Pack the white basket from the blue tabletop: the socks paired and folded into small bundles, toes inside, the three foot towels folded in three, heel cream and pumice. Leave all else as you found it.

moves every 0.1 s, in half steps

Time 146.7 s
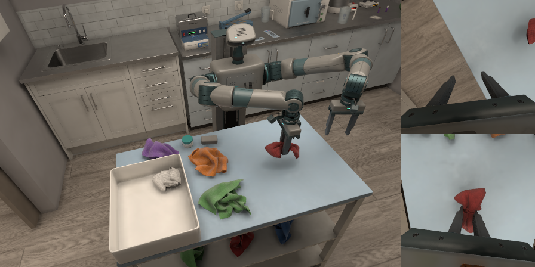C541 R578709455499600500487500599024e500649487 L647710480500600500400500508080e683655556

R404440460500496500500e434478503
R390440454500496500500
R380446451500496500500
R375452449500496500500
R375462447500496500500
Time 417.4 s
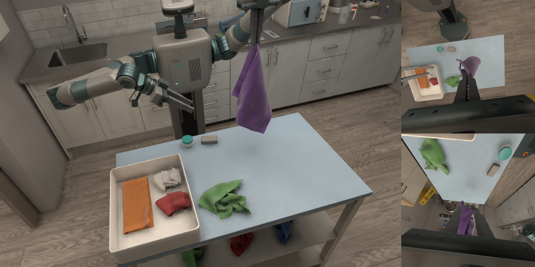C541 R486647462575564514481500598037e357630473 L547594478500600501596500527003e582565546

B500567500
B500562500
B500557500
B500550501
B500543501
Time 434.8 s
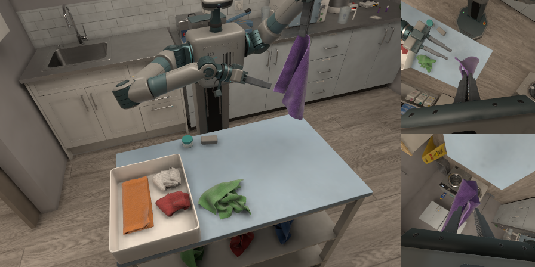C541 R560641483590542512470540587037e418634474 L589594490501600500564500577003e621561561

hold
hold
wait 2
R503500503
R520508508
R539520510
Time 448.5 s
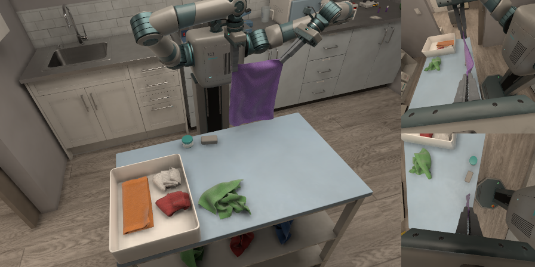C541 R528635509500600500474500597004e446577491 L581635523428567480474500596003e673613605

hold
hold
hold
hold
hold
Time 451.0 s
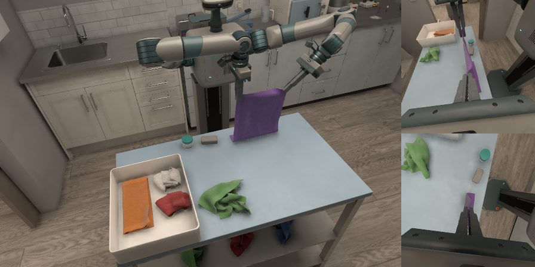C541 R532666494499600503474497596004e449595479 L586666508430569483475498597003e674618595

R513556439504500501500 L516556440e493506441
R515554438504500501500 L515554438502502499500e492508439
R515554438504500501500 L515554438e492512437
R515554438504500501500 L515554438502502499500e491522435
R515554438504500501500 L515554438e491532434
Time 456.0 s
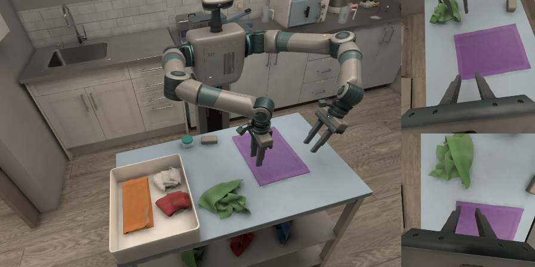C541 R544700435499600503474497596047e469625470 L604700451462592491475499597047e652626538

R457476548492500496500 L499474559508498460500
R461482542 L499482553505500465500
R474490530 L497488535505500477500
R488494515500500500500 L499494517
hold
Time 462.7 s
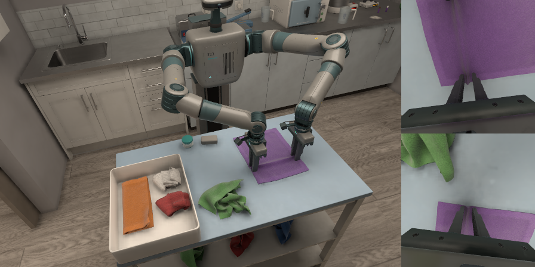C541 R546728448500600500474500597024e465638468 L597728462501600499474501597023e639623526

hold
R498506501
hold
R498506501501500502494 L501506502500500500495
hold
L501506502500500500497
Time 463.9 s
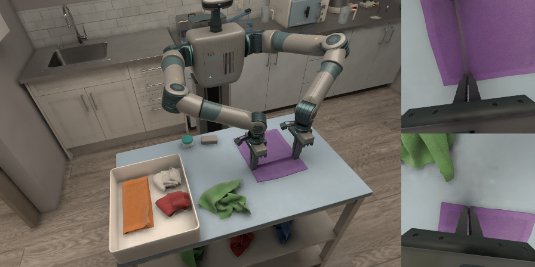C541 R546728448500600500474500597005e466638468 L597728462501600499474501597005e639623526

L499506504500498500490
hold
hold
hold
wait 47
R495482510 L497482511503500501500
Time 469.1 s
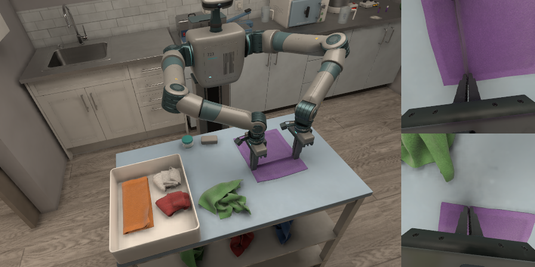C541 R546728448500600500474500597005e466638468 L597728462501600499474501596004e639623527

R492458520 L496458518
R491434528 L492436528
R489422535 L489422535
R484420547 L487418544502502499500e511452528
R483420556 L486418553e513450532
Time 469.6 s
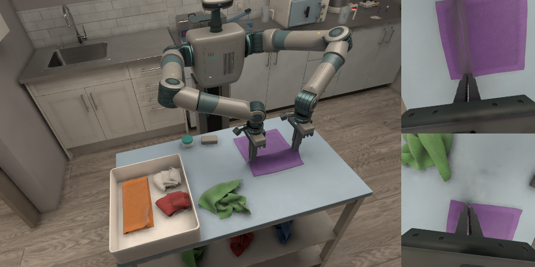C541 R544717453500600500474500597005e462631468 L596717467500600500474500596004e642617531

R480420568 L481420563e515446537
R477420577 L480420572e516446543
R475420582500500500500 L478420579e518448547
R477420582 L478418579e516450547
R479418568 L479418570e512454542
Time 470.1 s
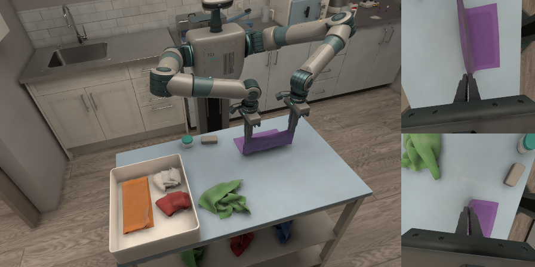C541 R540701468500600499474501597005e456619470 L592701481500600500474500597004e646605541

R484418552 L482418559e509456539
R487416532 L485416545503498501500e503458533
R491414518501496502500 L486412534e500458532
R490412508501494502500 L487410525500494500500e494458527
R491410503500492500500 L484410520500492500500e491458522
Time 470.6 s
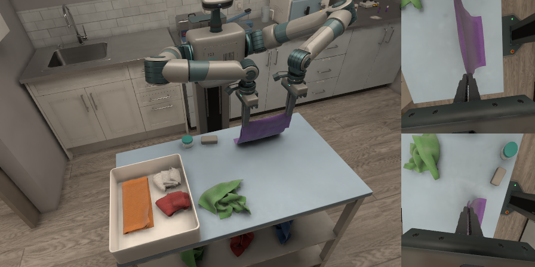C541 R538684475500600499472500596005e453608473 L589683490500600500473499596004e647595549

R488412502500492500500 L484412514500490500500e485460518
R487416498500488500500 L482416508502488499500e480462511
R485422486500482500500 L477422501500484500500e474462504
R485428467500476500500 L469428496500476500500
R487434441501468502500 L461434492500466500500
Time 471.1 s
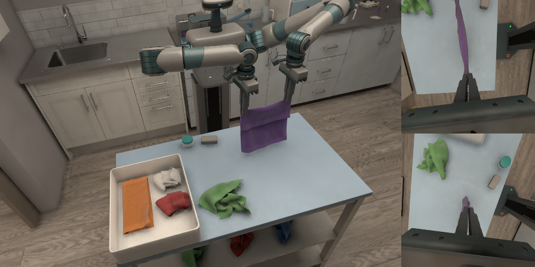C541 R536667473500600499463500593005e450601476 L586667492500600500464500593004e643586553

R488440420499460503500 L453438486500458500500
R491446408499454503500 L446446484500454500500
R491452404497450503500 L441450482500450500500e438456479
R494458405497450503500 L439458482500450500500e435458477
R496462411497452503500 L437462481500452500500e432460474
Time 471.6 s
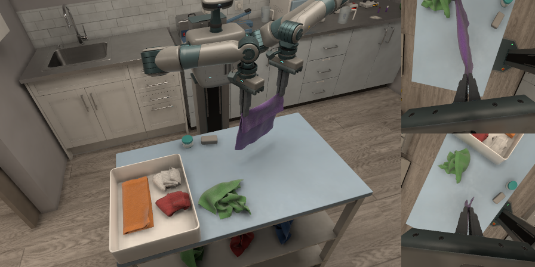C541 R534656455498600499436500577005e453602476 L575656488500600501436499577004e633577550

R497468415497452503500 L435468477500452500500e431466470
R499472416494452502500 L434472473500452500500e429470469
R501476420494452502500 L431474470500452500500e426474468
R506476422494454502500 L430476468500454500500e426478468
R508478428494454502500 L430478468498454501500e423480466
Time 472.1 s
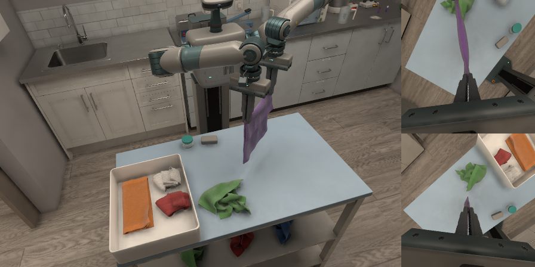C541 R534650437498600497414500551005e460603475 L562650482500600501414499552004e618570545

R511478431494454502500 L430480468498454501500e423482466
R515480436494452502500 L432480466498452501500e427492463
R515480438494452502500 L431482464500452500500e434508454
R515484444494454502500 L433484463500454500500e439512455
R513486449494458502500 L438488466500458500500e438510460
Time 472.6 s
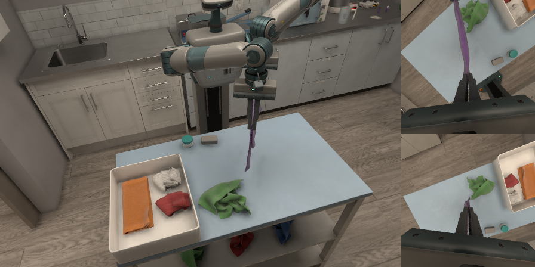C541 R536646423498600493402500521005e471603476 L547646475500600501402500521004e604568538

R513488458494460500500 L442490466498460501500
R511490465494462500500 L448492471498462501500e447512467
R513490470494464500500 L453492473498464501500e456520464
R515492474494466500500 L456492475500466500500e458522463
R518494477494468500500 L460494473500468500500e454518469
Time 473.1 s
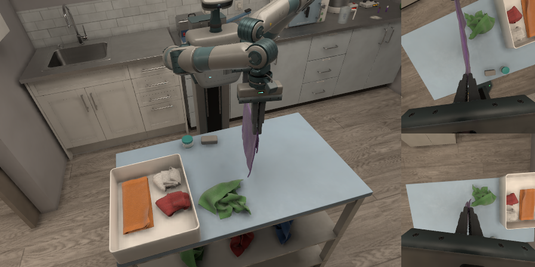C541 R539645415501600490400500494005e480603478 L537645468500600500400500494004e593570532

R517496482494470500500 L460494475500470500500
R517496488494472500500 L463496479500472500500e461520473
R517496494493476498500 L468496481500474500500e473526471
R512496498496482499500 L479498488e485524475
L490498495498490501500e494518481
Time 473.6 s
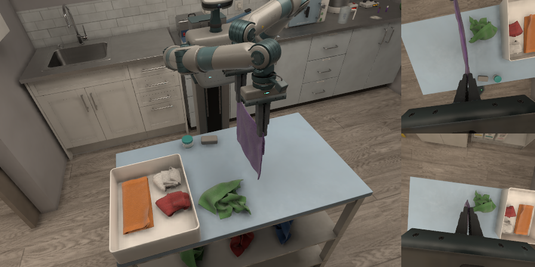C541 R543644412503599487403500475005e483604479 L529644463500600501403500476004e586573527

Le497510491
hold
hold
R499498504
hold
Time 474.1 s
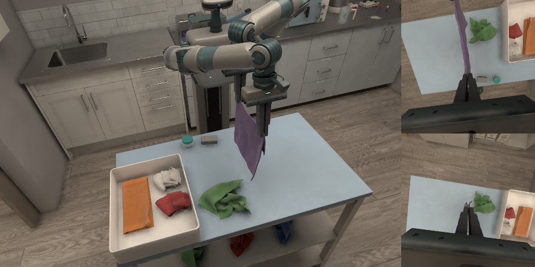C541 R543644412503599487404499473005e484604479 L529644463500600500403500474004e586573527

hold
hold
B500497500
B500490500
L499498503502498499500 B500480500
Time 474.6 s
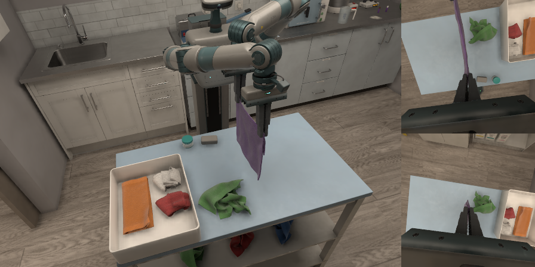C541 R542644411503599486404499474005e483604479 L529644463499600500403499474004e584573527

R492498503499500498500 B500470500
L489500499 B500460500
B500452500
B500445500
B500440499
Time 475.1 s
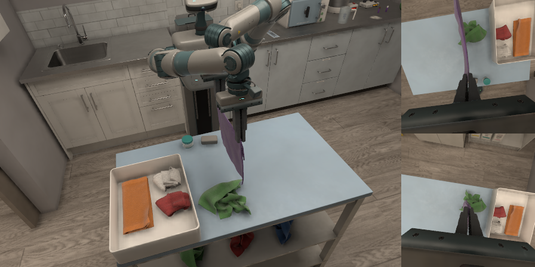C541 R521644405503599486404500474005e461604473 L507644457500600501403500474004e563574520

B500435499
B500432500
B500429500
B500428499
B500429499
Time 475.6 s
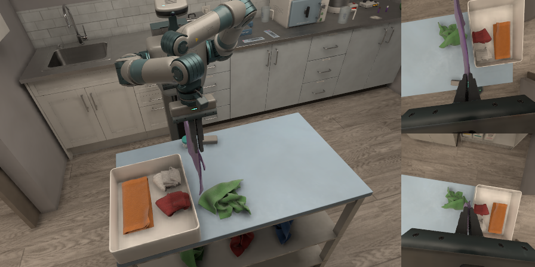C541 R486644396503599486403500474005e427604463 L472644447500600501403500474004e529574511

B500431500
B500434500
B500439499
B500445499
B500452500
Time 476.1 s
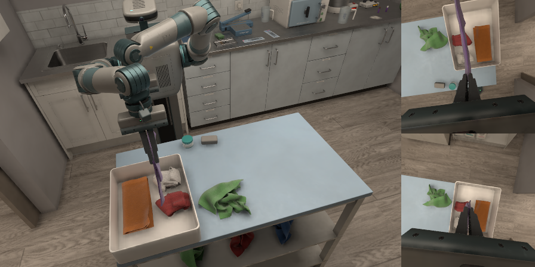C541 R453644387504599486403500474005e394604454 L439644438500600501403500474004e496574502

B500459500
B500468500
B500478500
B500488500
hold
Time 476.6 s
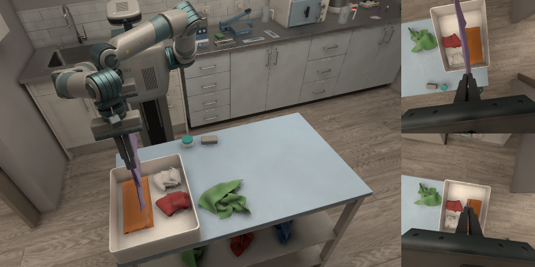C541 R438644383504599486403500474005e380604451 L425644434500600501403501474004e482574498

hold
hold
hold
hold
hold
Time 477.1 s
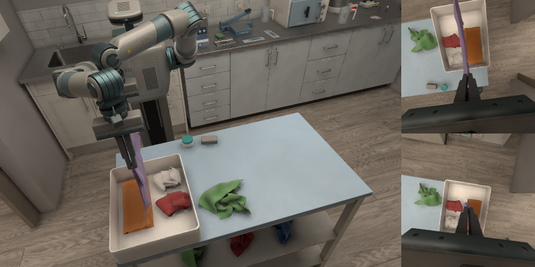C541 R439644383504599486403500474005e380604450 L425644434500600501403500474004e482574498

hold
hold
hold
hold
hold
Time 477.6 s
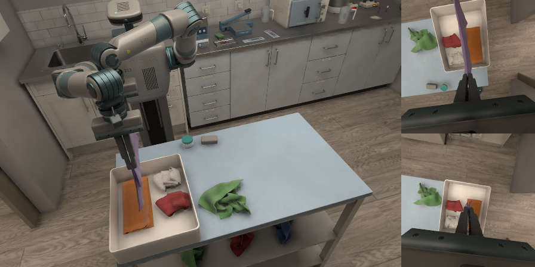C541 R439644383504599486403500474005e380604450 L425644434500600501403500474004e482574498

hold
hold
hold
hold
hold
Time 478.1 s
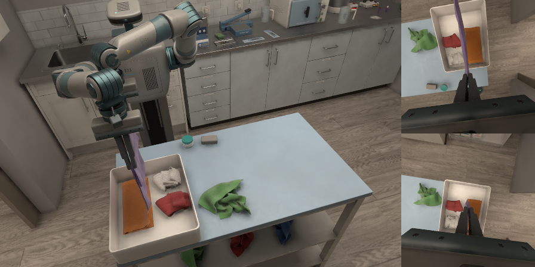C541 R439644383504599486403500474005e380604450 L425644434500600501403500474004e482574498

hold
hold
hold
hold
hold
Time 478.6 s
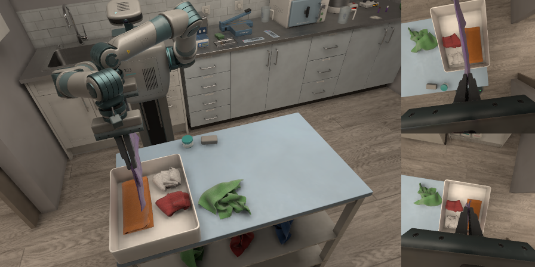C541 R439644383504599486403500474005e380604450 L425644434500600501403500474004e482574498

hold
hold
hold
hold
hold
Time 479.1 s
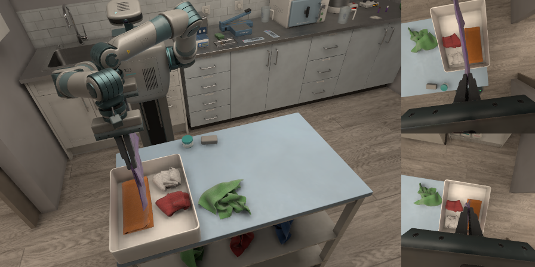C541 R439644383504599486403500474005e380604450 L425644434500600501403500474004e482574498

hold
hold
hold
hold
hold
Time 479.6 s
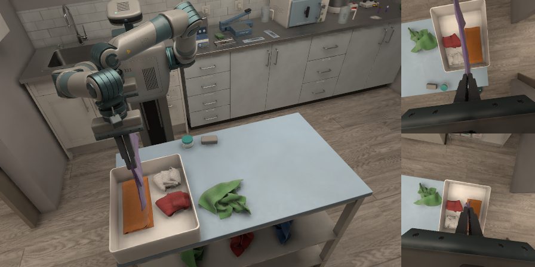C541 R439644383504599486403500474005e380604450 L425644434500600501403500474004e482574498

R502528506 L502528506
R503558508502500499500 L503558508
R503582508503500501500 L504580507498498501500
R502584506 L502582506e515524482
R503576508 L502576506e509522484
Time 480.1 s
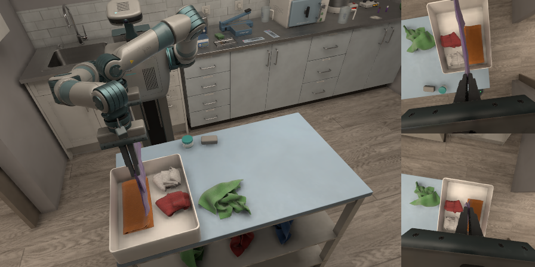C541 R439655383503599487403500474005e376609447 L426655435500600500403500474004e485577496

R501566508502498499500 L501566508
R496558506 L496558506
R492552503 L492552503
R487548498500500500500 L487548498
R480544496 L482544496
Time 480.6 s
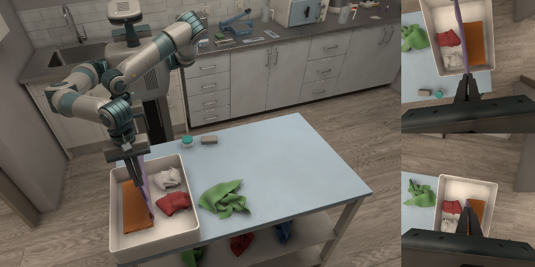C541 R439668383503599488404500474005e371616444 L425668435500600500403500474004e485581493

R473542496 L475542496
R469540496 L471540495e469524477
R462542494 L462540494
R458542493 L457542491
R452540489 L452544489
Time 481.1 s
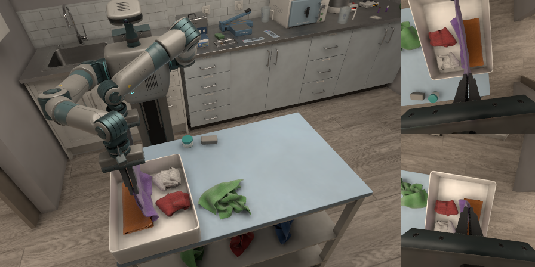C541 R432677382503599488404500474005e363620442 L418677433500600500403500474004e479585489

R448542488 L448542488
R445542487 L444542489
R443540487 L443540487
R443540487 L443540487
R443540487 L445540487
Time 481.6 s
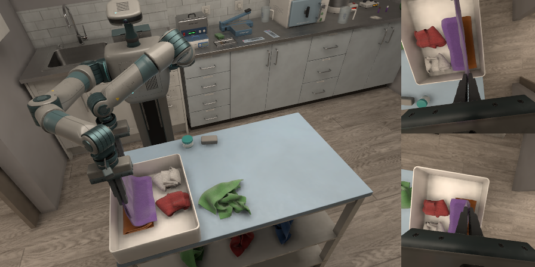C541 R421686379503599488404500474005e352626440 L407686430500600500404500474004e469593483

R446540489 L448540488e457556472
R452536489 L452538489e460556473
R457536491 L457536491
R464536493 L464534493
R473534496 L473534496
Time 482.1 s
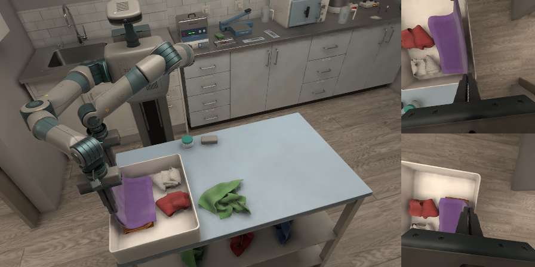C541 R411694376503599488404500474005e344630440 L397694427500600500403500474004e460602479

R482530497 L482532497e489542485
R492528501498502507500 L492532501498500507500e513542483
R499528503496502514500 L498530501496500514500e544538485
R506526504493502523500 L505526503493500523500
R508522506491504530500 L508522506491498530500
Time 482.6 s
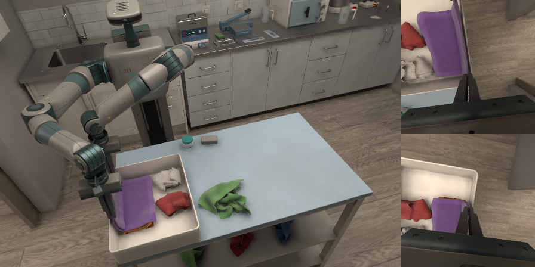C541 R408701375497599487403494475005e345633439 L394701427494600498404494474004e464608477

R508514506493502523500 L508514506494498525500
R503506503494502515500
L499500504498500507500
R496498501
hold
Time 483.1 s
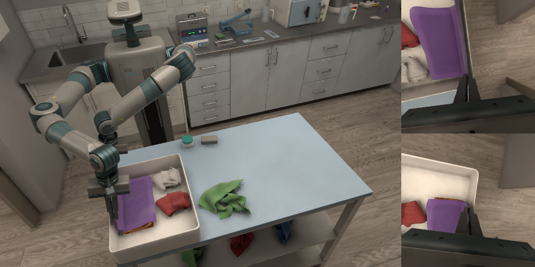C541 R409703375486598483404483476005e351632439 L395703427483598496405483474004e473609476

hold
hold
R503498503
R504498505 L503498503
R506498504 L503498503
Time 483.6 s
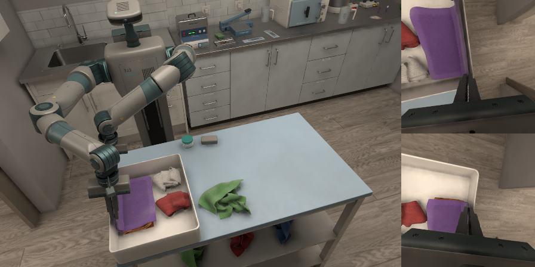C541 R409703375486598483404483476005e351632439 L395703427483598495405483474004e473609476

hold
hold
hold
hold
R499486503501500497500 L501486502501500497500
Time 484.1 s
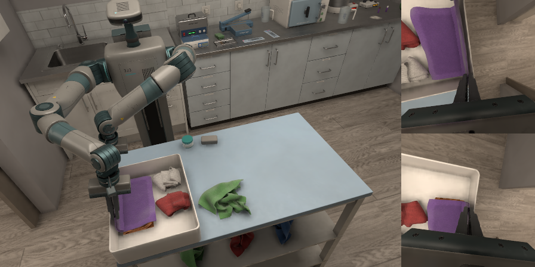C541 R410703376486598484404483476005e351632439 L396703427483598495405483474004e474609476

R497474503502500493500 L499474503502500493500
R496462501503498491500 L499464503503500491500
R494460502503498489500 L497460503503500489500
R496460501504498488500 L497462503503500489500
R496460501504498488500 L496462501503500489500
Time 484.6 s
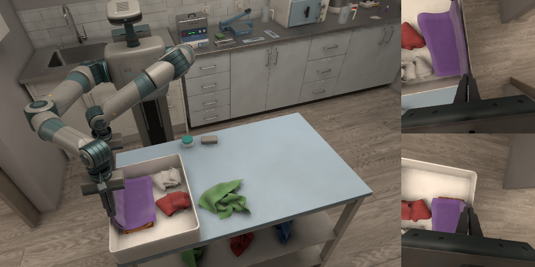C541 R409696375494599486404490475005e347630439 L395696427490600497404490474004e469606477

R498460501503498489500 L498462501503500489500
R498460501503498489500 L498460501503500489500
R496460501503500489500 L497460503503500489500
R496462501503500489500 L497462503503500489500e458490506
R499472503 L499472503503500491500
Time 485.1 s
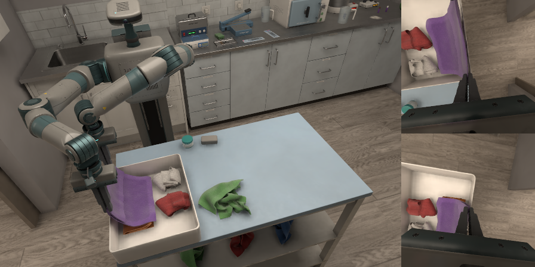C541 R408689375502599488403499474005e343628440 L394689427498600499403498474004e462603478

hold
R501494502501500497500
hold
hold
hold
hold
